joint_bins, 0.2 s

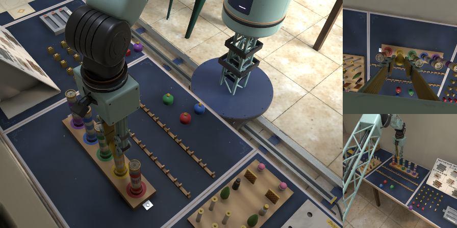R joints -17 60 64 0 56 18, 982 301 180, 0 0 -100, 0 -100 0, 35. Torso joints 224. Base. Camera 1202 711 896, -43 -43 -79, -75 66 5

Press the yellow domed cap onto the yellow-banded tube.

128 126 129 128 128 128 75 128 128 128 128
